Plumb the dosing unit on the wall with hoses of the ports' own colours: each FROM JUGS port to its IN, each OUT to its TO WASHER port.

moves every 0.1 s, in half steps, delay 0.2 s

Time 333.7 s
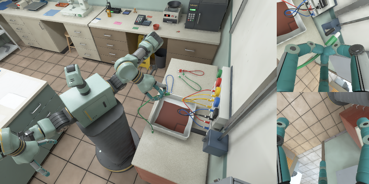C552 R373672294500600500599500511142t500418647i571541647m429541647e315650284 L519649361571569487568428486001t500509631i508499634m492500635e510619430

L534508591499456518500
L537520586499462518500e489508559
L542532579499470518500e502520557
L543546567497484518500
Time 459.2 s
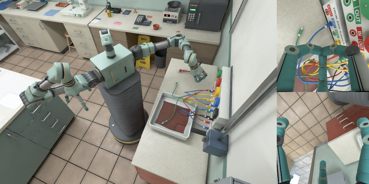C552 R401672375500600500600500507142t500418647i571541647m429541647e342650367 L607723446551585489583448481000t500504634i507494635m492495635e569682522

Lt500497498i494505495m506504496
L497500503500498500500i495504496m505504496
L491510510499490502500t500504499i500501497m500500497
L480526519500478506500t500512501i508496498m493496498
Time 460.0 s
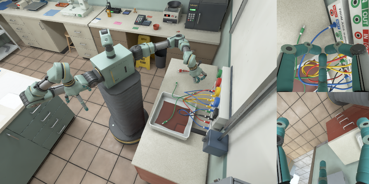C552 R401672375500600500600500507142t500418647i571541647m429541647e342650367 L605727448550586493586450489014t500516633i512492633m488493632e569683522

L405592595504388509500
L402588600507384504500t500499500
L402590600511384497500t500499500
L409594596515386490500
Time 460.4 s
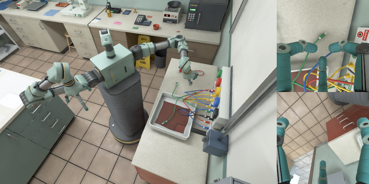C552 R401672375500600500600500507142t500418647i571541647m429541647e342650367 L592742461540590517584456533026t500522633i518489632m482489632e570684521

L421598583517396486500
L437598567517412484500
L455590545514434487500
L473574529511454491500
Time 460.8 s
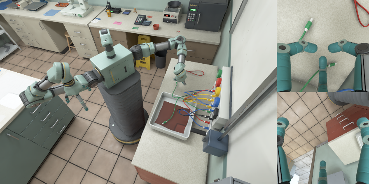C552 R400672375500600500600500507142t500418647i571541647m429541647e342650367 L577757477524587543548451572026t500521633i518489632m482489632e571685518

L485552514506474493500
L493532508
L497514503
hold
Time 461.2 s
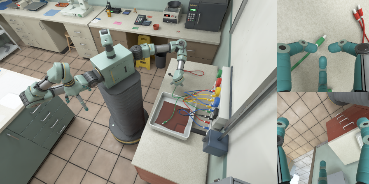C552 R401672375500600500600500507142t500418647i571541647m429541647e342650367 L571770483514582555521443579026t500521633i518489632m482489632e572690513

hold
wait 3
L499498502500498500500
hold
hold
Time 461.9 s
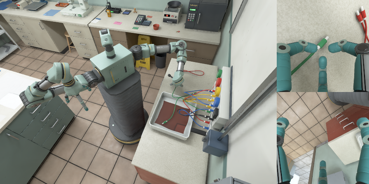C552 R401672375500600500600500507142t500418647i571541647m429541647e342650367 L571772483514582556519442579026t500521633i518489632m482489632e572691512

hold
L499500502
L499502502500502500500
L499506502500504500500
L500510500
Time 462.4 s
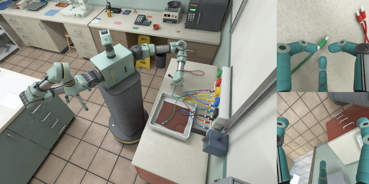C552 R401672375500600500600500507142t500418647i571541647m429541647e342650367 L571772483513582556519442580026t500521633i518489632m482489632e572691512

L500512500498504499500
L500512500
L499512502
L497512503
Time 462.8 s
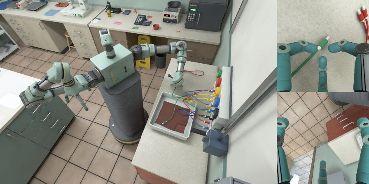C552 R401672375500600500600500507142t500418647i571541647m429541647e342650367 L571774483514582556520442579026t500521633i518489632m482489632e572692511

L498512501
L499512502
L499512502
L499512502
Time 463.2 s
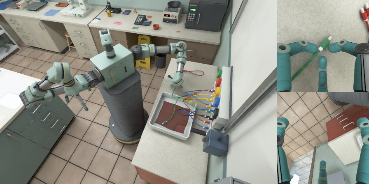C552 R401672375500600500600500507142t500418647i571541647m429541647e342650367 L571776483515582555521443579026t500521633i518489632m482489632e572693511

L498510501
L498506501
hold
L499500502
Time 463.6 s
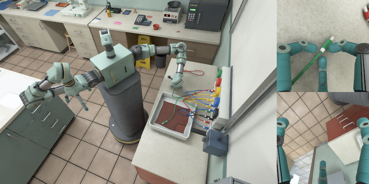C552 R401672375500600500600500507142t500418647i571541647m429541647e342650367 L571778483515582555521443579026t500521633i518489632m482489632e572694511

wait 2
L499500502t500498500i499501500m501501500
L499502502502500501500t500495500i496503500m504502500
L498502501m504502500
L498502501t500496500i496502500m504502500
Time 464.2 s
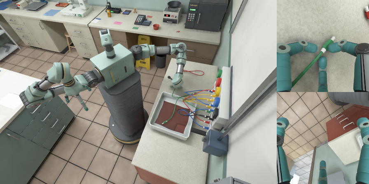C552 R401672375500600500600500507142t500418647i571541647m429541647e342650367 L571779483515582555521443579025t500520633i518489632m482490632e572695511

Lt500496500i496502500m504503500
Lt500496500i496502500m504503500
L499500502t500496500i496502500m504503500
Lt500501500i496503500m504502500
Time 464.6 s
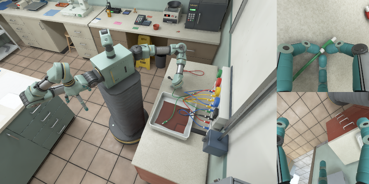C552 R401672375500600500600500507142t500418647i571541647m429541647e342650367 L571780483515582556521442579014t500515633i513492633m487492632e572695510

L499502502i496503500m504502500
Lt500498499i497502498m503501498
L499496502t500495498i495502496m504502496
L499488504t500493497i494503495m506503495
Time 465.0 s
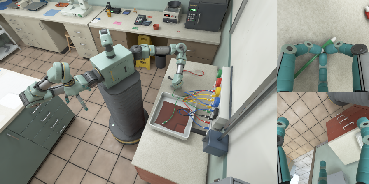C552 R400672375500600500600500507142t500418647i571541647m429541647e342650367 L571780483515582556521442579009t500515633i510495634m490495633e572695510

L499472502509500498500i493503494
L499456502523500494500t500496498i492504494m508504494
L498440499543500490500t500497499i492503494m508503494
L497432497557500483500t500497499i491504494m509504494
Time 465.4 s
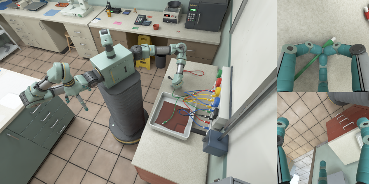C552 R400672375500600500600500507142t500418647i571541647m429541647e342650367 L571779483515582556521442579005t500510630i510496633m490495633e572694510

L499436498557502483500t500497499i490504493m510504493
L501448498548502485500t500497499i489504493m511504493
L500466500530500490500t500496499i488505492m512505492
Li488505491
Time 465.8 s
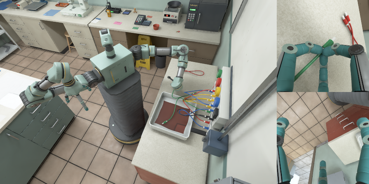C552 R401672375500600500600500507142t500418647i571541647m429541647e342650367 L571769484520563575516422561003t500507629i510496633m490496632e573688493

Lm512505491
L501498504502500501500i487505491
Lt500496498
hold
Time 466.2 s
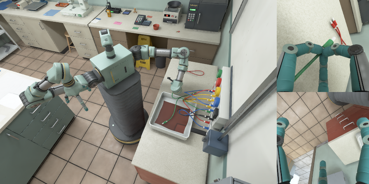C552 R400672375500600500600500507142t500418647i571541647m429541647e342650367 L571764484522552583513414550002t500507629i510496633m491496633e572686485

hold
hold
hold
L497500503
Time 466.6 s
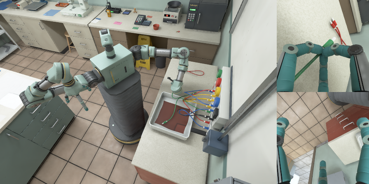C552 R400672375500600500600500507142t500418647i571541647m429541647e342650367 L571765484522551583513414550002t500506629i509496633m490496633e572686484

hold
hold
hold
L502490509498504499500
L506478516497508497500
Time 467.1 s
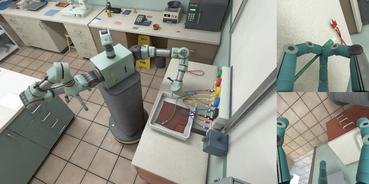C552 R400672375500600500600500507142t500418647i571541647m429541647e342650367 L571765484522551583513414550002t500506629i509496633m490496633e572686484

L512460529492516498500
L520442539491522502500
L528420554488530505500
L537402567488538507500
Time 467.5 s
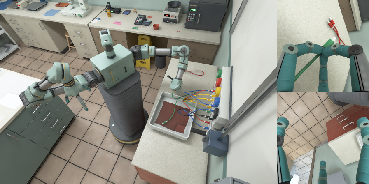C552 R400672375500600500600500507142t500418647i571541647m429541647e342650367 L572761486527553580515415551002t500506629i509496633m490496633e572684487

L540390576485542508500
L542384579485544510500e461474705
L540388576485544510500
L531414559489534509500
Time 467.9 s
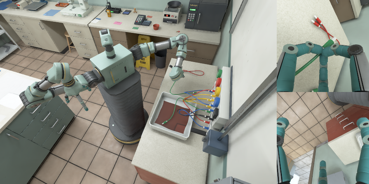C552 R400672375500600500600500507142t500418647i571541647m429541647e342650367 L579746496540560569529420553002t500506629i509496633m490496633e571674509

L519448535494522505500
hold
hold
hold
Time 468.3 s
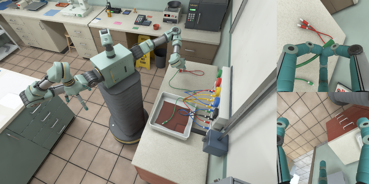C552 R400672376500600500600500507142t500418647i571541647m429541647e342650367 L584734505548567557542426552002t500506629i509496633m491496633e563675537

hold
hold
hold
hold
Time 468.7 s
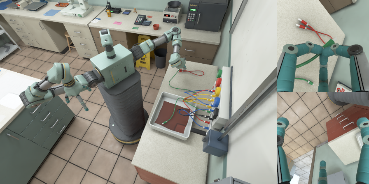C552 R401672375500600500600500507142t500418647i571541647m429541647e342650367 L584733504549566557543425551002t500506629i509496633m491496633e563675538

hold
hold
hold
hold
